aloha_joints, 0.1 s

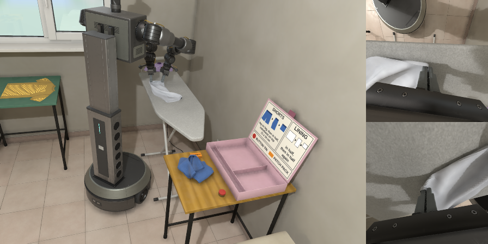R joints 69 19 -100 81 -62 -5 24, 491 -106 133, -10 22 -97, -82 -57 -4, 2. L joints 70 -4 -107 82 -69 -22 119, 437 -27 132, 8 -4 -100, 82 57 4, 2. Torso joints 945. Base. Camera -1338 -1154 1049, 78 35 -53, 46 -88 9
[1.222, -0.068, -1.875, 1.423, -1.197, -0.376, 2.082, 0.02, 1.208, 0.336, -1.750, 1.408, -1.077, -0.092, 0.413, 0.02, 0.945, 0.000, 0.000, 0.000]

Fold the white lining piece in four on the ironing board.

[1.277, -0.049, -1.904, 1.528, -1.183, -0.431, 2.066, 0.00, 1.209, 0.402, -1.709, 1.546, -1.058, -0.193, 0.538, 0.01, 0.945, 0.000, 0.000, 0.000]
